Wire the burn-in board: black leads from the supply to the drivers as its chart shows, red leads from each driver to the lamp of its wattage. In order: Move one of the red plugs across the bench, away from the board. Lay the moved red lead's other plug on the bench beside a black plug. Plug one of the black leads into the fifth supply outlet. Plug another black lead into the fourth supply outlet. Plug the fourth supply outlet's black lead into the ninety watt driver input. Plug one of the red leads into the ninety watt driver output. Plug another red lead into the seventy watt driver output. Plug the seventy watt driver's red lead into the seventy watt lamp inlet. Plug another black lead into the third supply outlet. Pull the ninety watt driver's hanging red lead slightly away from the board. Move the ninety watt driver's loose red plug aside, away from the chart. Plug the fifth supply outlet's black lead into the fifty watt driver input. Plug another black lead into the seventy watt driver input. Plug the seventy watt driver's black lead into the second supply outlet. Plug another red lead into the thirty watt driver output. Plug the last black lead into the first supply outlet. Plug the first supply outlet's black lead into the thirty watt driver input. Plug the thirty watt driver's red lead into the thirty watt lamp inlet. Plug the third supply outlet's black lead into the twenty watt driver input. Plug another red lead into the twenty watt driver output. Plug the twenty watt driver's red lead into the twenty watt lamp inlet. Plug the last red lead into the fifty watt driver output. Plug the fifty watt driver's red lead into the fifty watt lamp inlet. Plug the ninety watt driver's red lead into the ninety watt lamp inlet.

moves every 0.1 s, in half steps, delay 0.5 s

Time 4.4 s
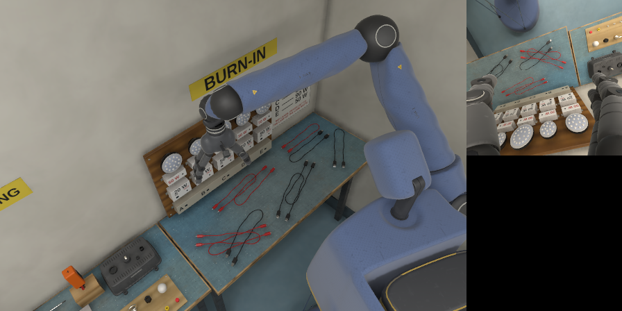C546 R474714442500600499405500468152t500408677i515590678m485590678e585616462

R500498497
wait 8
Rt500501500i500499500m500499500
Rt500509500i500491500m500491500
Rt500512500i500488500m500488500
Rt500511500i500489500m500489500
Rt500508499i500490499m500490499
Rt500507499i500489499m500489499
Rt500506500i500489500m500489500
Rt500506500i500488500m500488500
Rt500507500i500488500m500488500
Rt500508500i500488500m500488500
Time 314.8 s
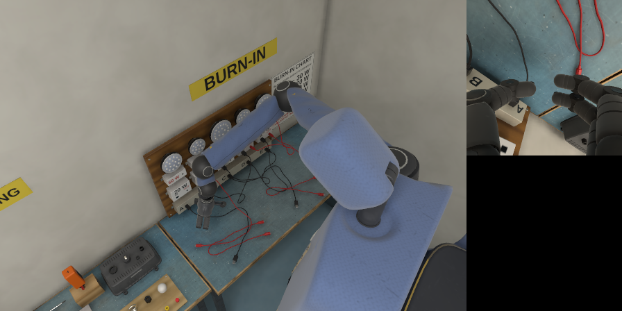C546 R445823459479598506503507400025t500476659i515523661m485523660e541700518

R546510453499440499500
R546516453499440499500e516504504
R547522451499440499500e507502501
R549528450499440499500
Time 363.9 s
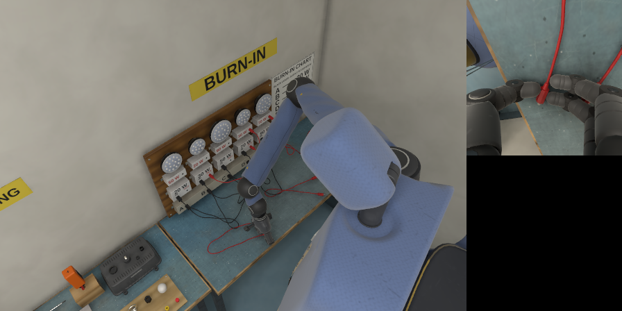C546 R509852454511599502459502591011t500482658i515517658m485514661e551701521

hold
Rt500504499i500498502m500495498
R503504494t500507496i500495500m500492496
R503500494t500509495i500493499m500491495e494496500
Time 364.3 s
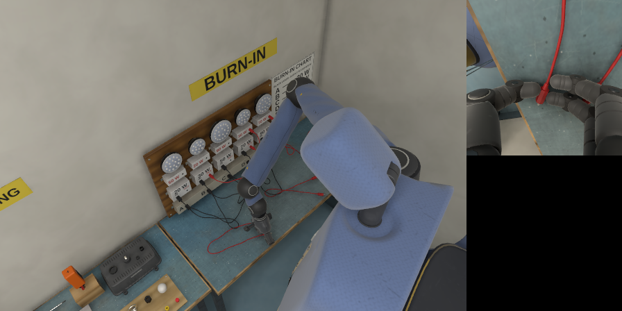C546 R509853454511599503459502591009t500483657i515517657m485513660e550701521

R501496496t500509495m500490495
R499486496i500494499
R496466496499504499500t500509496i500494499
R493448496500512500500t500506498i500497500m500492497
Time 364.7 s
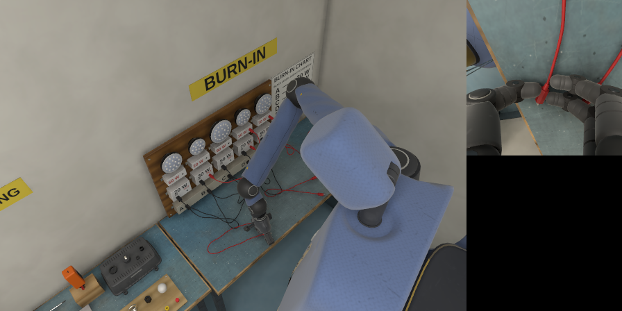C546 R509853454511599503459502591008t500485657i515517657m485513660e550701521

R491436497503526500500
R489432497503540500500t500507496i500496498m500491496
R483432497501552499500t500509495i500494497m500490495
R477436500501558499500t500510495i500493497m500489495e514466508
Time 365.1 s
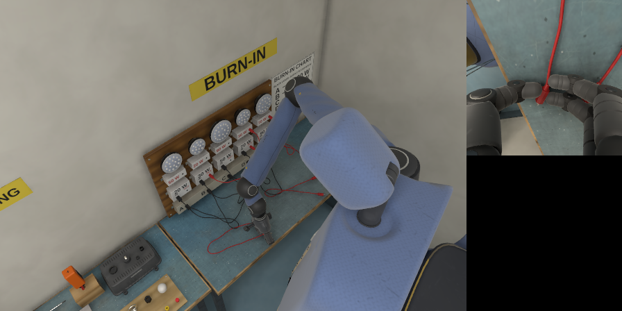C546 R509848453511599502461503592006t500485657i515514658m485513660e550698521

R475440500501560499500m500488494e513468507
R470446499503562500500t500510495e513474507
R467452499503562500500e510482504
R467458499501562499500t500511494e504484501
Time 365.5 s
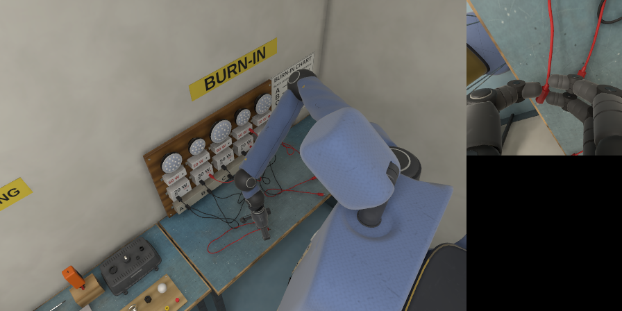C546 R506837453511599500485502599006t500485657i515515659m485513660e553692523

R467462499501560499500
R465466499501560499500
R463470498501560499500
R463472498501562499500
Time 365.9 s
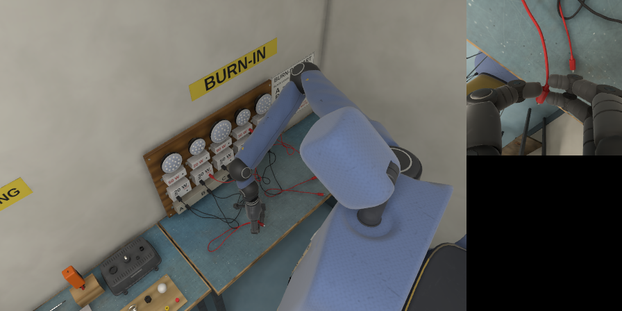C546 R500824454511599496534500594005t500486657i515514659m485513660e554686524

R462474499501562499500
R463476498500560497500e496494499
R460478498500560497500
R462480496501560499500
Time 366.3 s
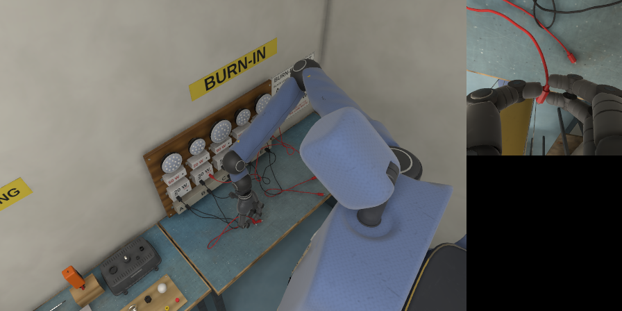C546 R493819454510599492567499574005t500486657i515514659m485513660e555684525

R462484496501562499500
R463484498499562499500
R463484498499560499500
R463486498499560499500e503506500
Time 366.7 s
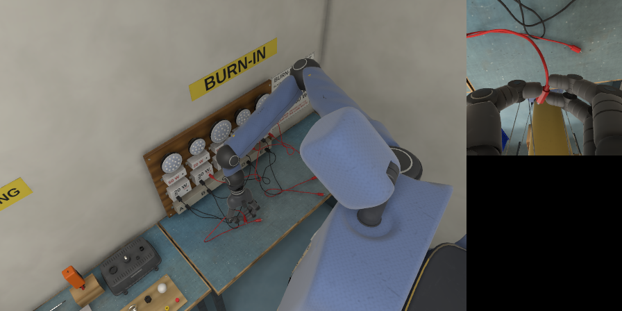C546 R485814454508599489592497538005t500486657i515514659m485513660e553682524

R460486498499562499500e499506499
R460486501499562499500e503508500
R460486501500560500500e503510500
R460486501500562500500e503510500
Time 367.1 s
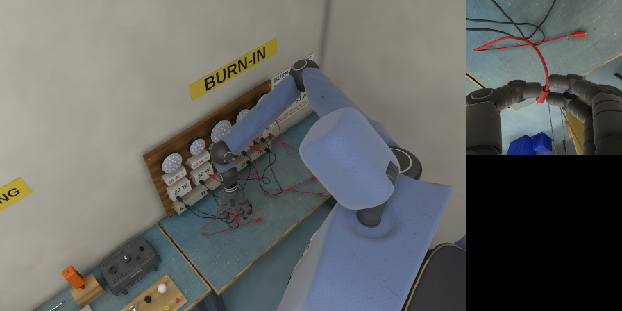C546 R476810454503599486599495490005t500486657i515514659m485513660e554684524

R460488504499562499500e503512500
R458488506497560500500e501512499
R458490509497560500500e501512499
R458492512499560501500e501514499
